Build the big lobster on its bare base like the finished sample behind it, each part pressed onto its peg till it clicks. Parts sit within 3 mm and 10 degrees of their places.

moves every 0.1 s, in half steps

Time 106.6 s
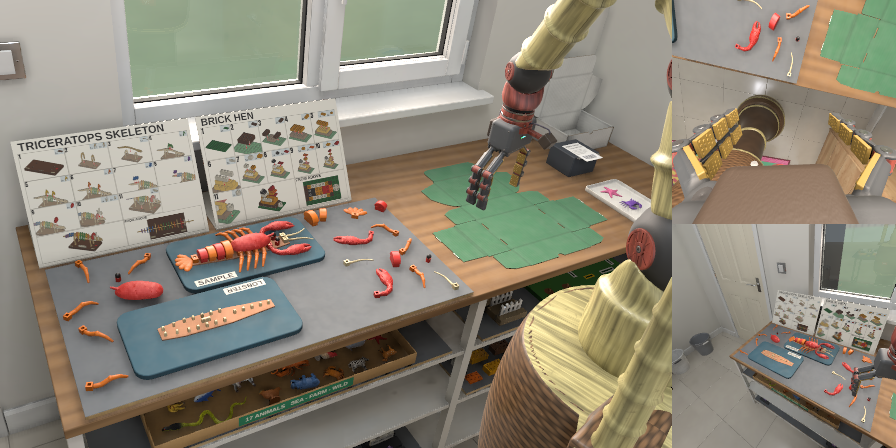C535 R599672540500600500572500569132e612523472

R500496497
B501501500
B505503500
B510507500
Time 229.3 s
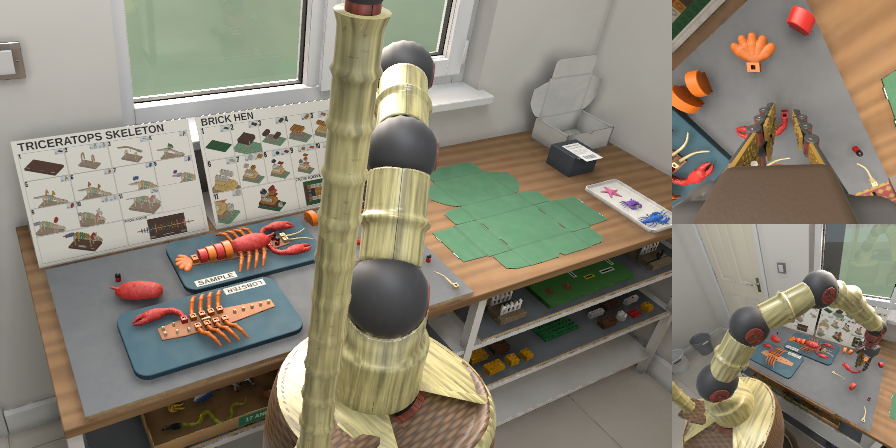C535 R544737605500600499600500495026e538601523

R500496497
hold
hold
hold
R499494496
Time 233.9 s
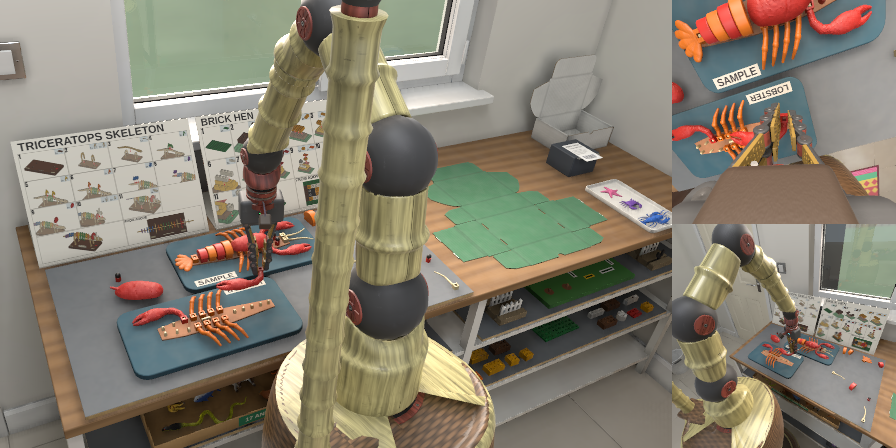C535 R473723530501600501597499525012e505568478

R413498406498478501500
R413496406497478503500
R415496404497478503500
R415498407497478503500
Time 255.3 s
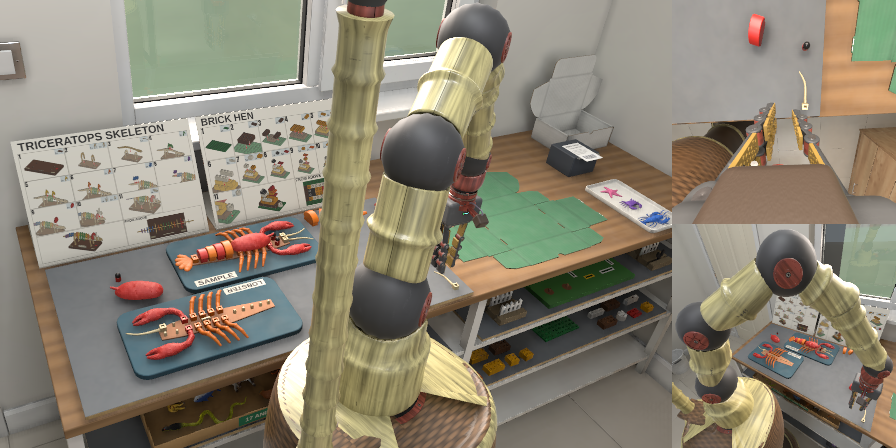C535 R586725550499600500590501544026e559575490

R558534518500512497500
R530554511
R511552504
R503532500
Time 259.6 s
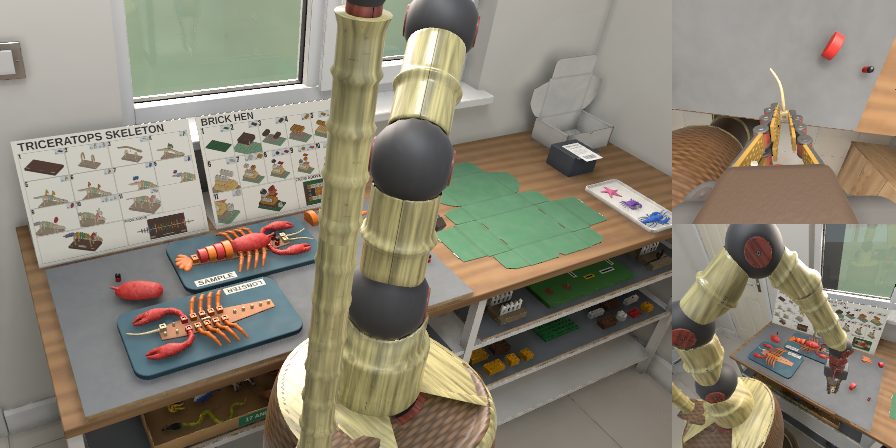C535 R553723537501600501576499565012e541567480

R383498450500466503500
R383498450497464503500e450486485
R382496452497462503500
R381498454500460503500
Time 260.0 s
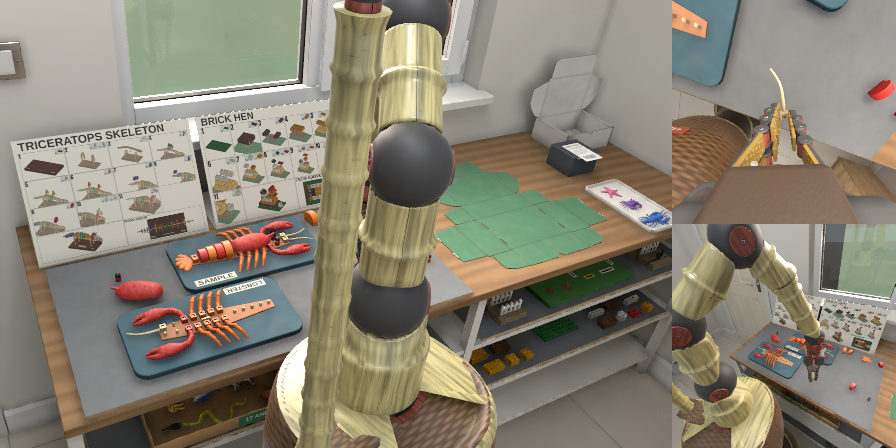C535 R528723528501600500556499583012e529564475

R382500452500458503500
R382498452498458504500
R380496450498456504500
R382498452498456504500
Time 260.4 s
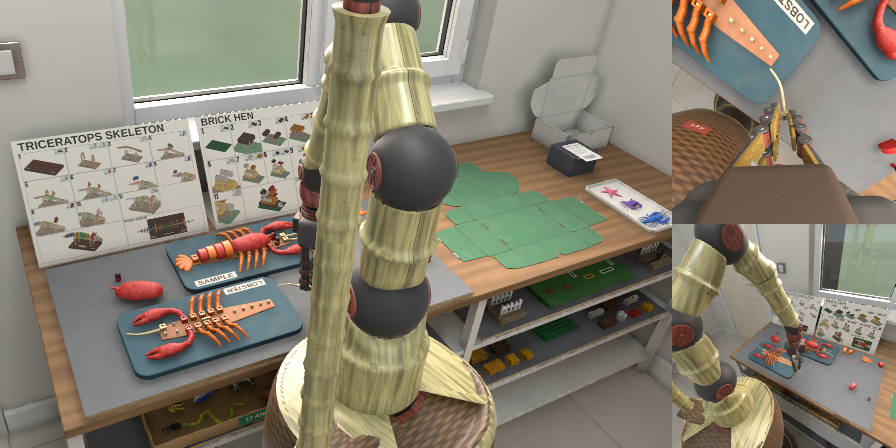C535 R502723518501600500527499596012e518563470

R383498450498458504500
R382498452498458504500
R382498452498458504500
R382498452498458504500
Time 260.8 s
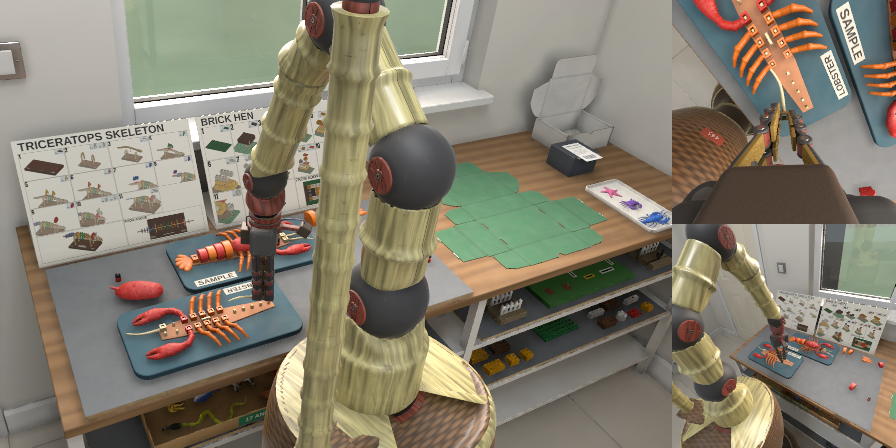C535 R476723508501600501496499600012e506563466

R383498453500460503500
R381498454498462501500
R381498454497466503500
R384498455497468503500
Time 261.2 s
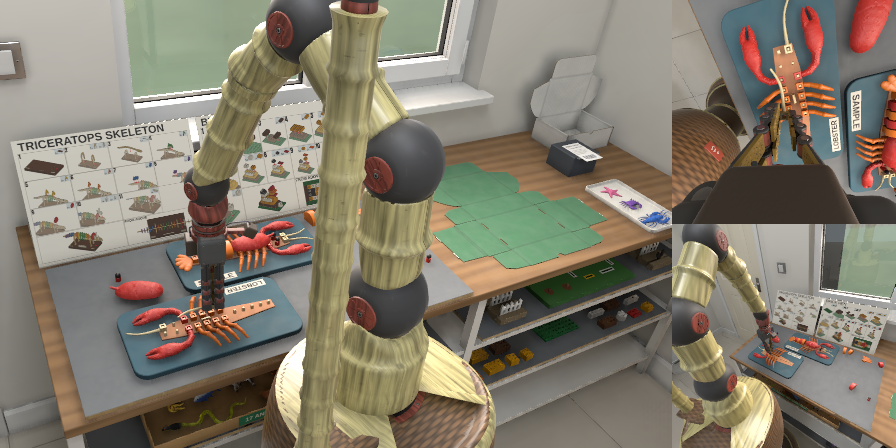C535 R450723499501600501468500595012e493566462

R398496459498472504500
R415496465498476504500
R444498477497484503500
R470506489498492501500
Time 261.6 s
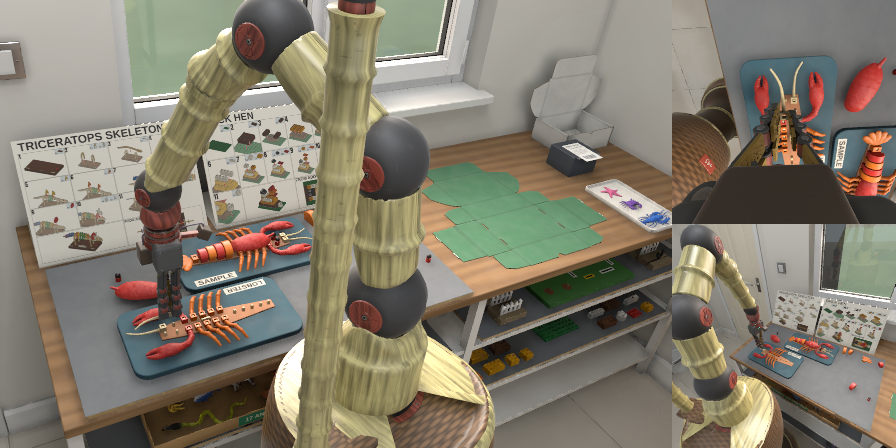C535 R432724491501600500452500588012e484569460

R489526499
R500544500
R501542502
R501528502
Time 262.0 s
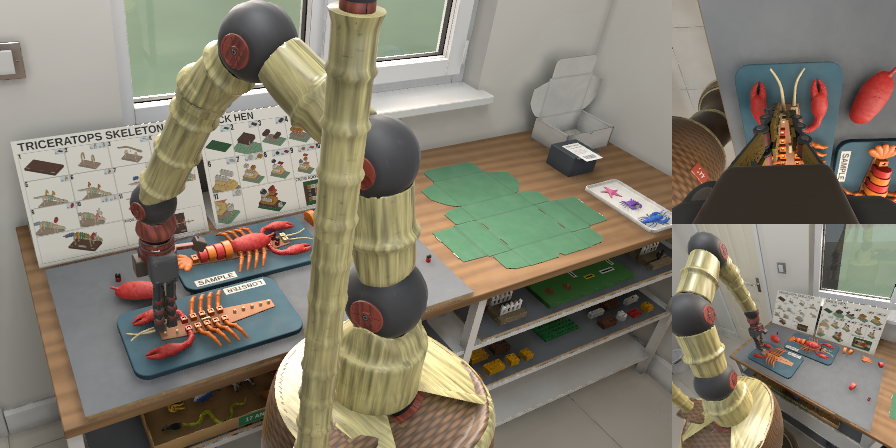C535 R430731491500600500451501587012e479574462

R503512500
R504502499
hold
hold
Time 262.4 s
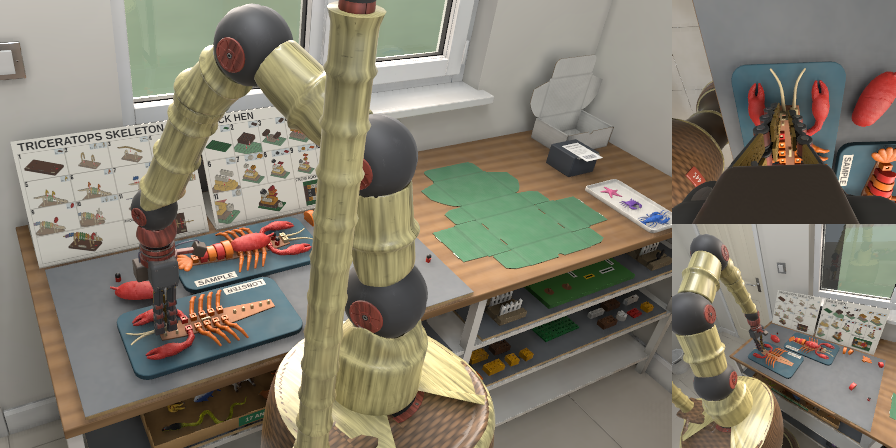C535 R430733491500600500451500587012e478575463

hold
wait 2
R504496502
hold
hold
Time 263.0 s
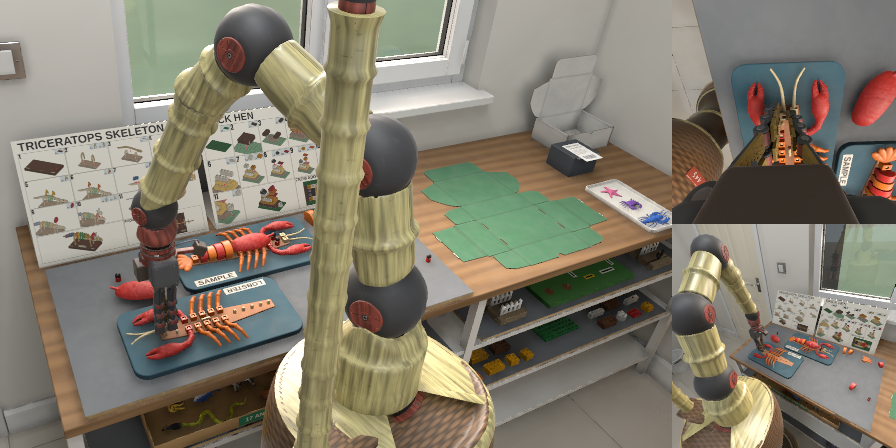C535 R431733492500600500451500587012e478575463

hold
R502502499
R502508499
R503508500
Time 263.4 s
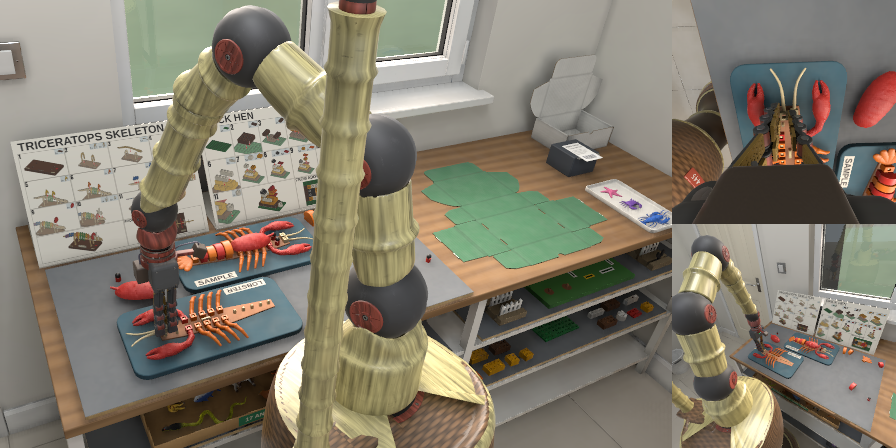C535 R430735491500600500451500587012e477576463

R503506500
R503504500
R504502499
R503500500
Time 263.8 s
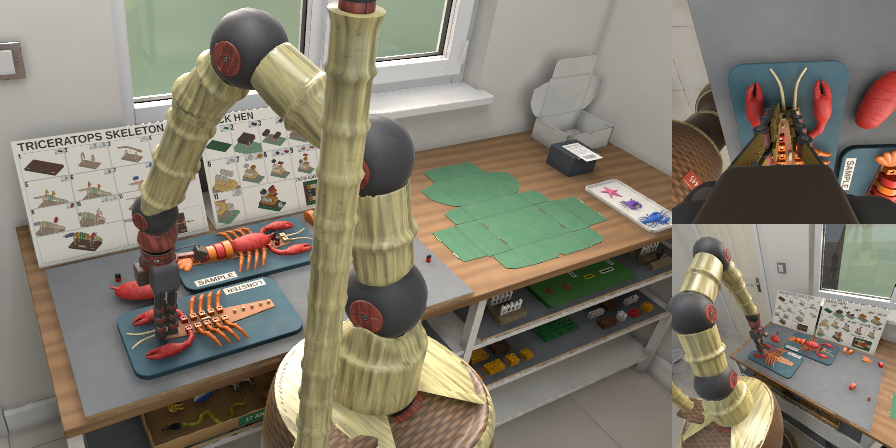C535 R431736491500600500451500587012e476576464

hold
hold
R503498500500500500510
R503498500500500500507
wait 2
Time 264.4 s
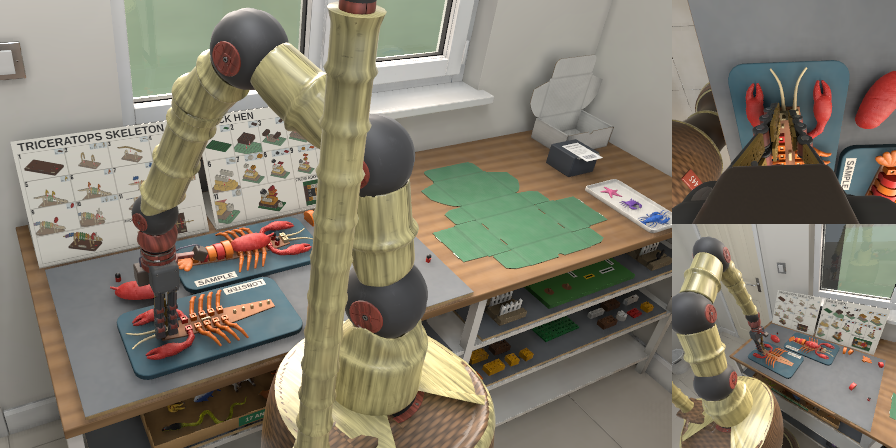C535 R431736491500600500451500587015e476577464

hold
hold
R503494500
R503488500
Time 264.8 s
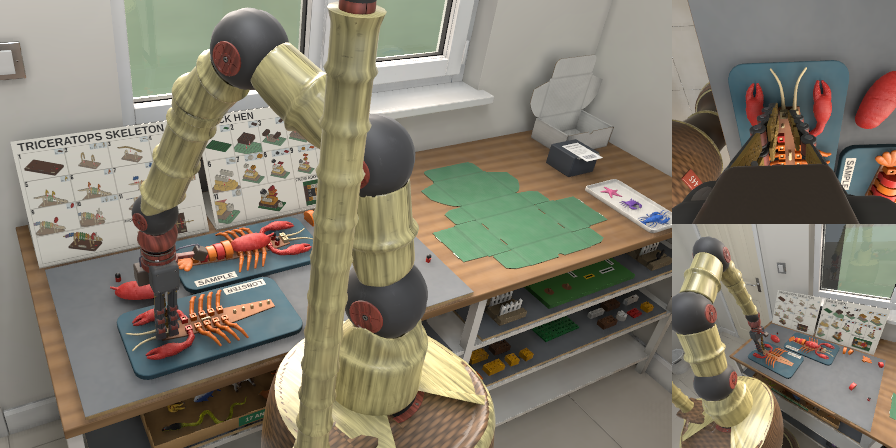C535 R431736491500600500451500587019e477576464

R502486499501500502481
R502490499
hold
R503496500
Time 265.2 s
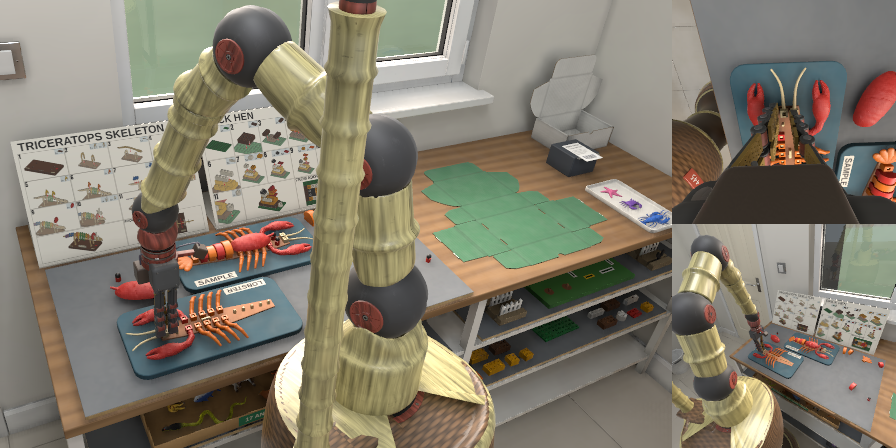C535 R431735491500600501451499587015e477575463

hold
hold
hold
hold
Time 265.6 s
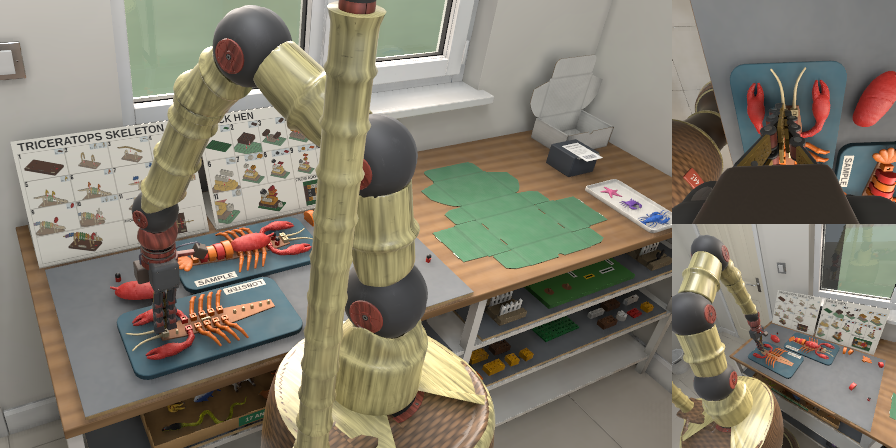C535 R431735491500600500451500587000e478575463

R503500500
R504508499
R504514499
R502516499
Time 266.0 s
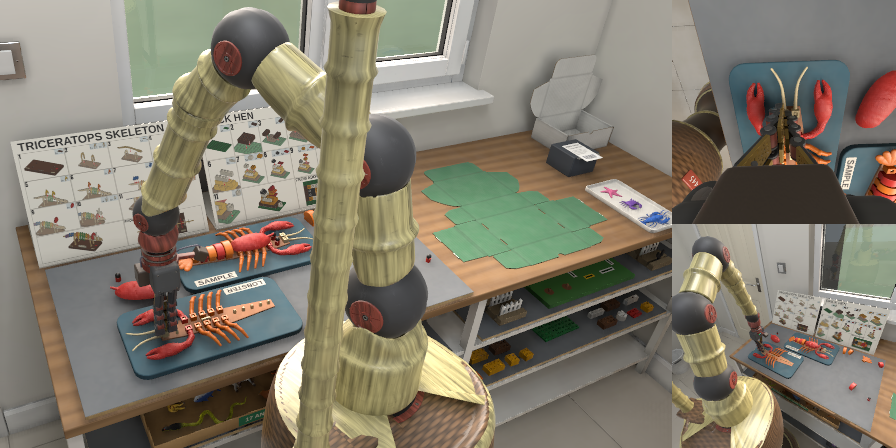C535 R431737491500600500451500587000e476577464

R502510499
R503510500
hold
hold
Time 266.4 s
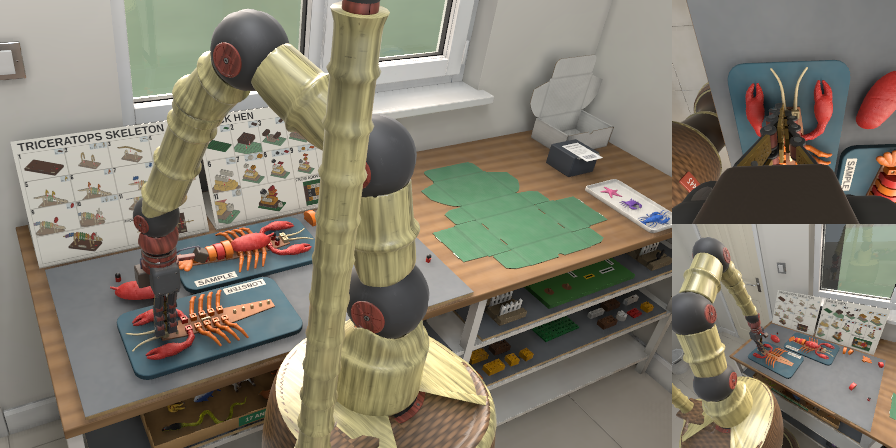C535 R431737491500600501451499587000e476577464

R503492500
R503472500500500500520
R498444504
R492432512
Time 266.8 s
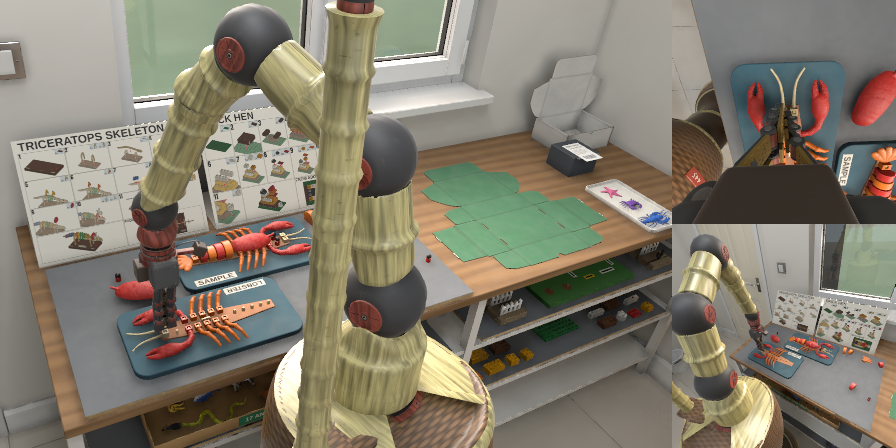C535 R430732492500600501451500587000e479573462

R475448535498498501500
R455474558
R438492578499496498500
R429498586
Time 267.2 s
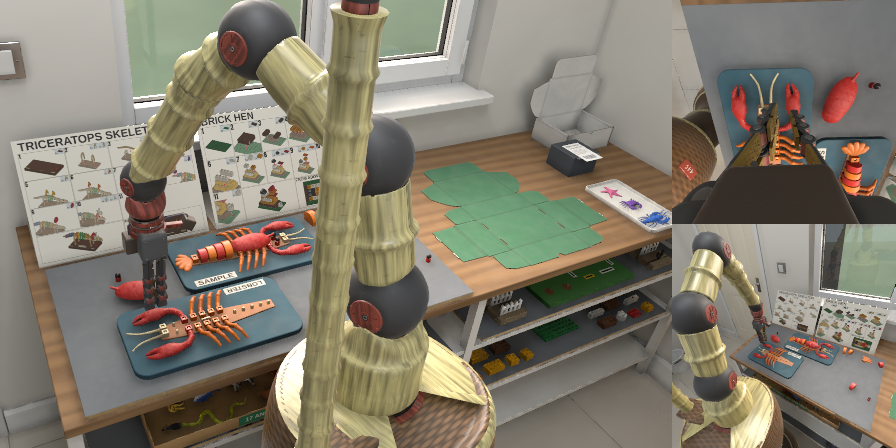C535 R421725503500600500450500586024e477575467

R428496588500496500500
R430494587501494502500
R430494590503492503500
R430496587503492503500
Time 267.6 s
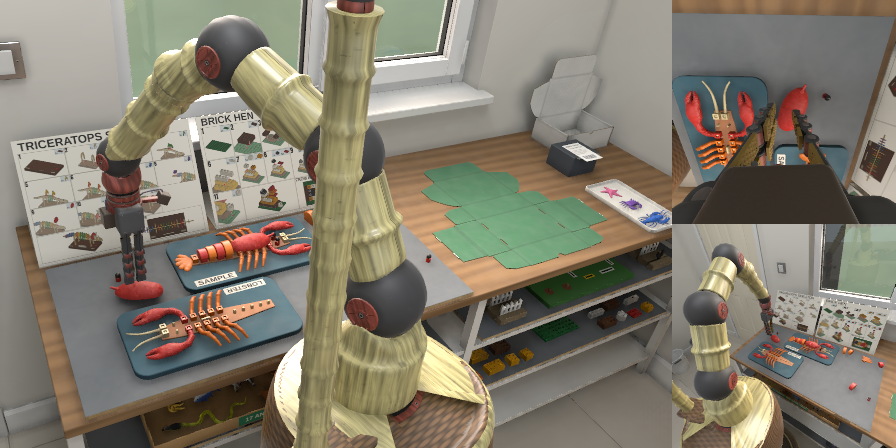C535 R405725523500600499446501584026e468584477

R436498579501494502500
R447502567501496502500
R466520543
R486536520501498502500
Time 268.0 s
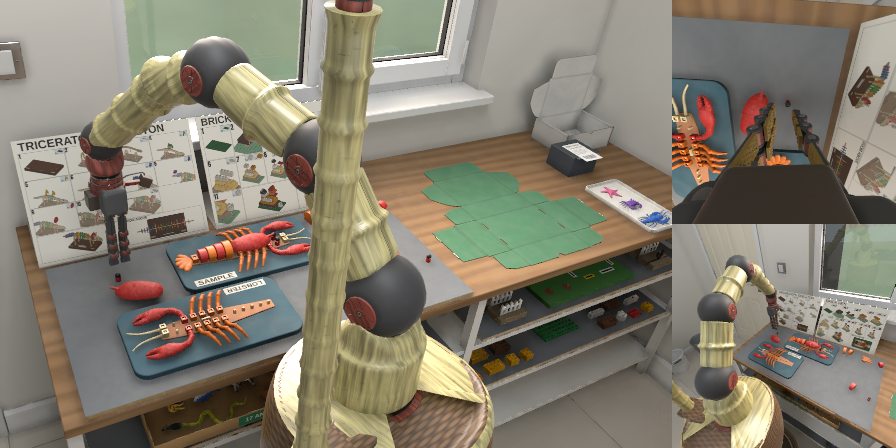C535 R393727538500600499443501582026e461595486

R498538504
R503528500
R503512500
R503502500501500502500
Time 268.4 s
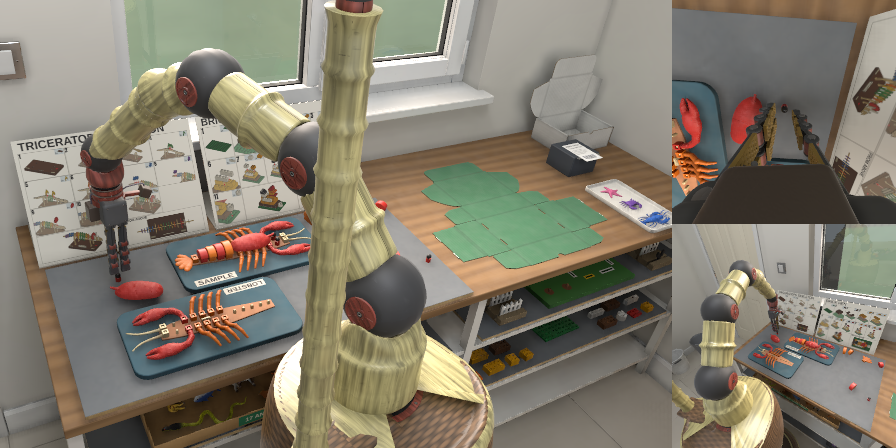C535 R393734538500600499443501582026e459600487

hold
hold
hold
R502510499
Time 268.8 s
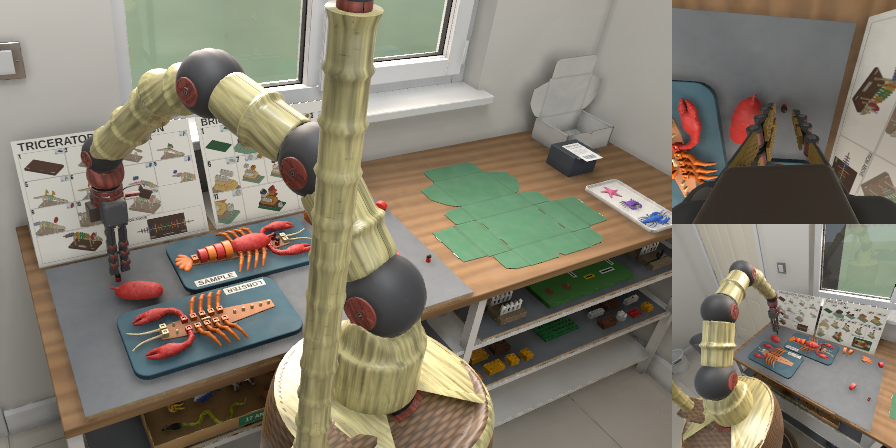C535 R393734538500600500443500582026e459600487

R503524500
R503532500
R501528502
R503518500
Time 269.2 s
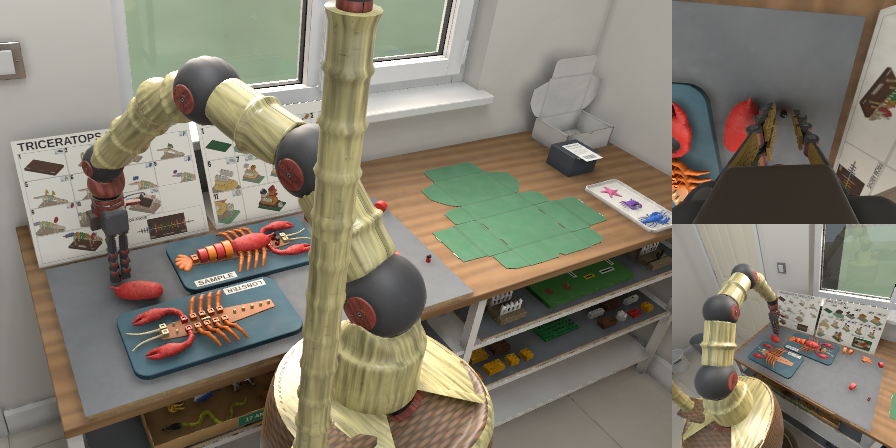C535 R393740539500600500443500582026e458604489

R504510499
hold
hold
R502496499500500500474
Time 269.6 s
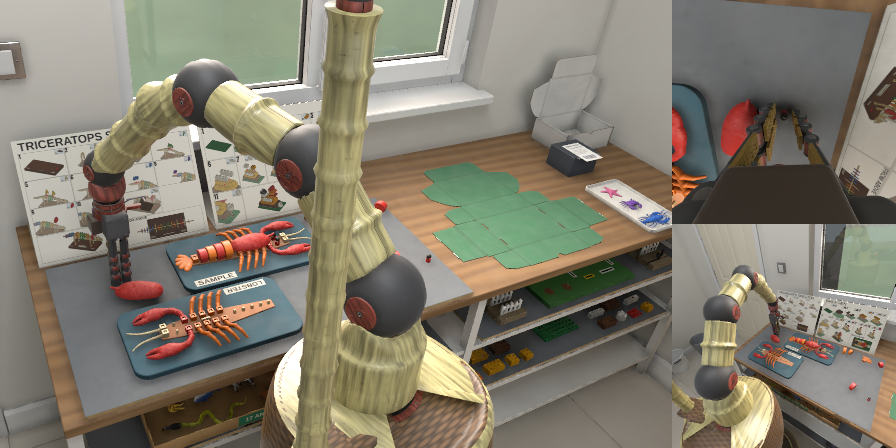C535 R393742539500600500443500582026e457605489

hold
hold
R503496500
hold
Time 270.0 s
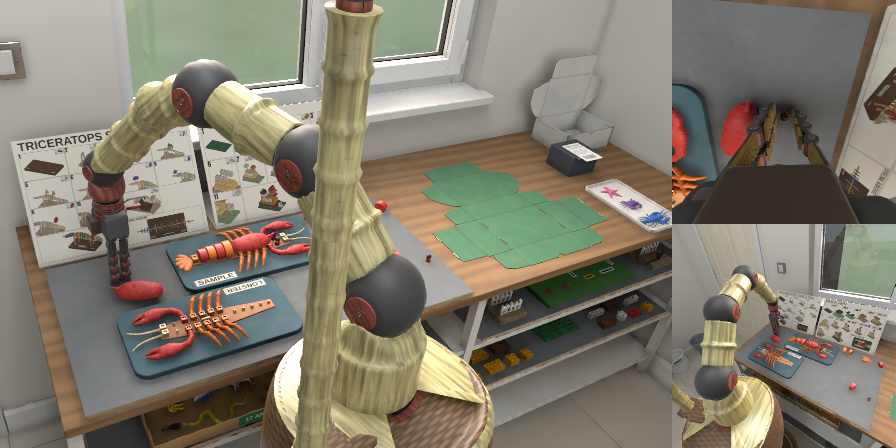C535 R393742538500600500443500582023e457605489

hold
hold
hold
hold
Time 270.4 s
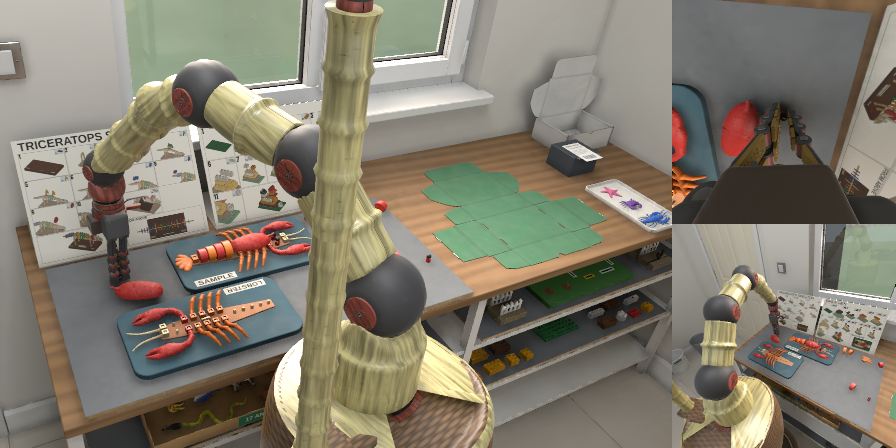C535 R393742538500600500443500582011e457605489

hold
R503496500
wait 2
R503478500
R504456499
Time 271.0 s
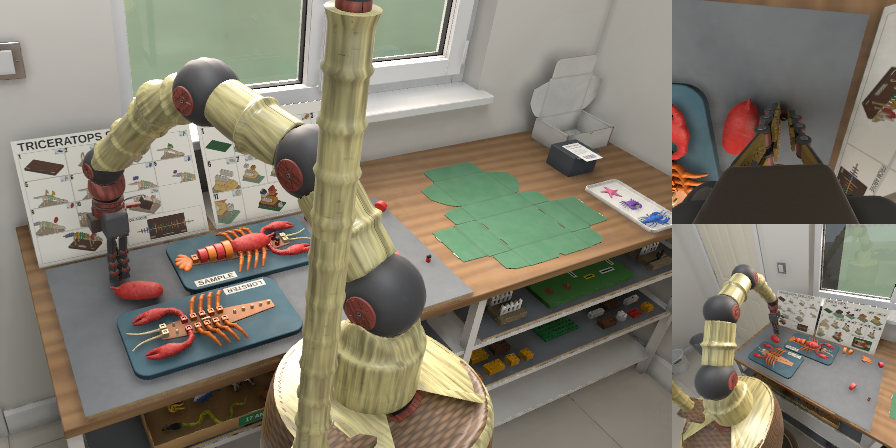C535 R393740539500600500443500582010e457604489

R508430493
R517420486
R535426467
R556448446500498500500
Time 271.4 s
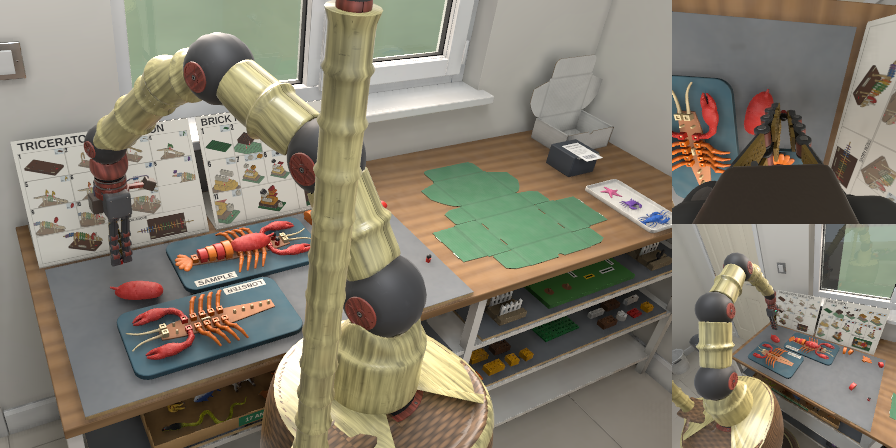C535 R398725533499600500443500582010e463592484

R573474429
R583490418499496498500
R587498414
R587498417499498498500
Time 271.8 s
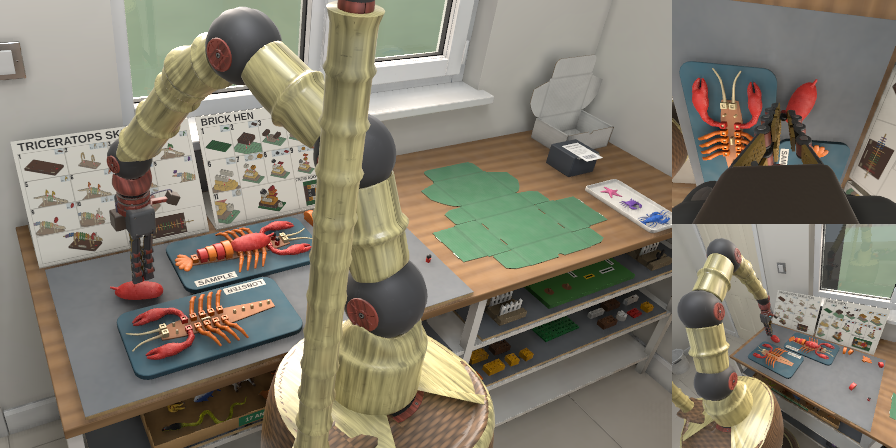C535 R415723515499600501441499581010e474579473

R587498417499496498500
R587496417
R578496425499496498500
R565498438499496498500
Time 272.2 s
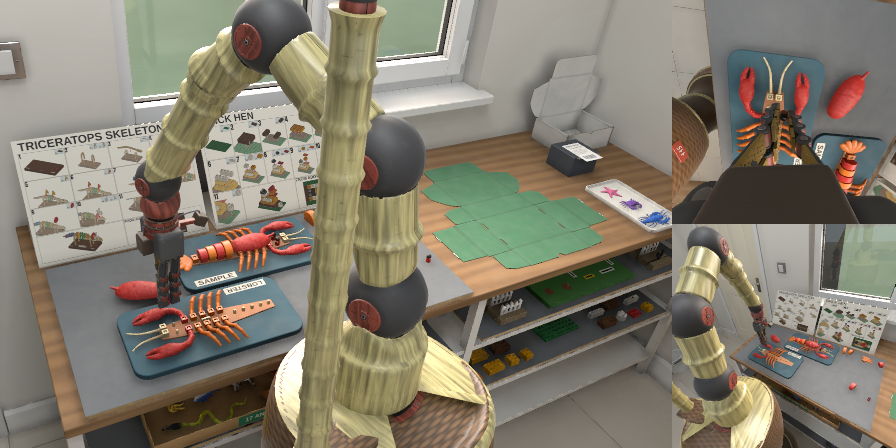C535 R432723498499600501438499579010e484570463

R543500461
R521506479497498500500
R508524493
R504544499
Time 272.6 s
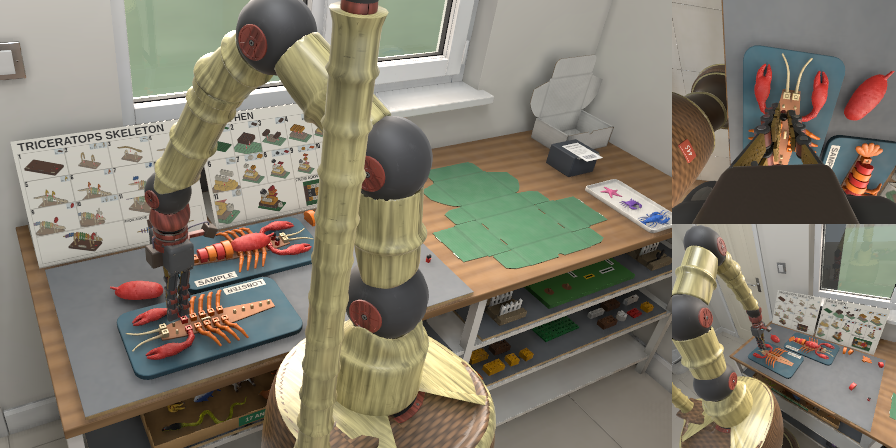C535 R436727494500600499438500578010e485570462

R503544500
R503530500
R503510500
R504500499
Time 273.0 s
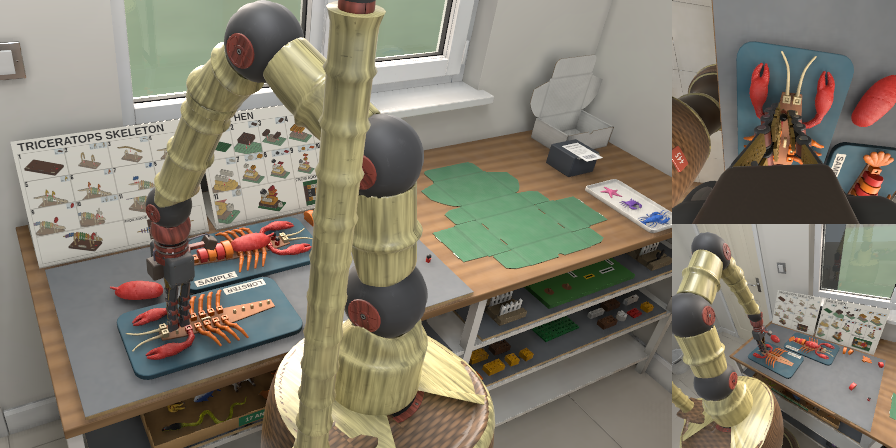C535 R436733494500600500438500578010e481574464

hold
hold
R503504500
R503510500
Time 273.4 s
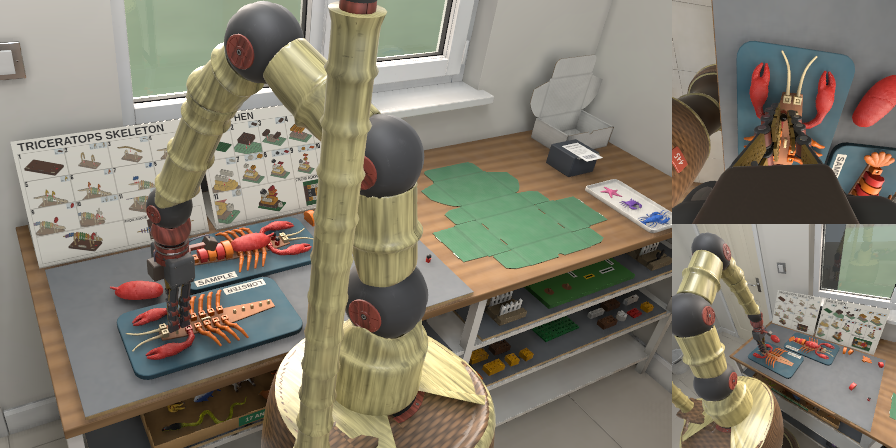C535 R436734494500600500438500578010e481574464

R503510500
R500504500
R500502500
R503502500
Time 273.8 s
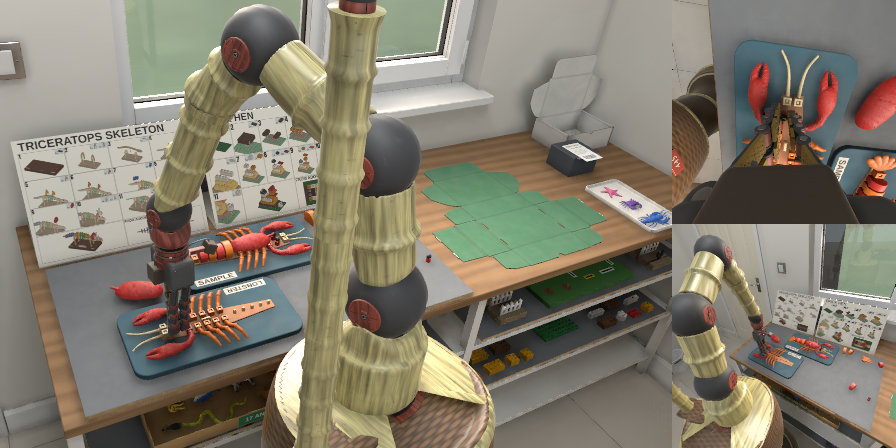C535 R436736494500600500438500578010e480575465

R503502500
hold
hold
R503498500500500500510
R503498500500500500507
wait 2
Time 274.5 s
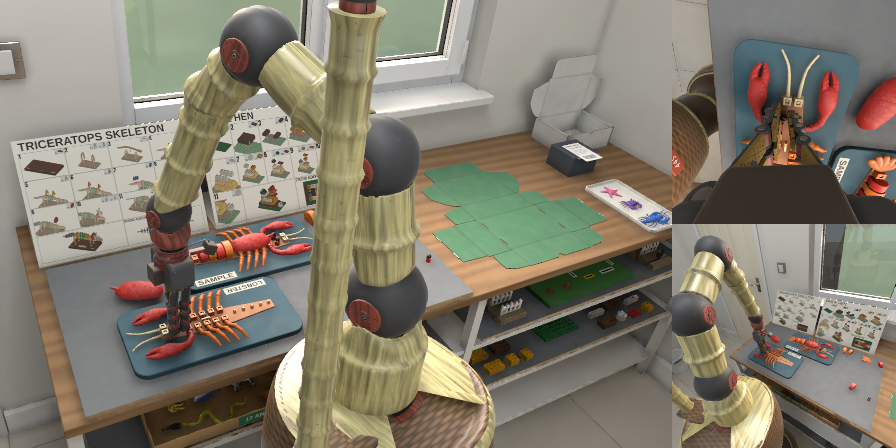C535 R436736494500600500438500578010e480576465

hold
hold
R502494499
R502480499
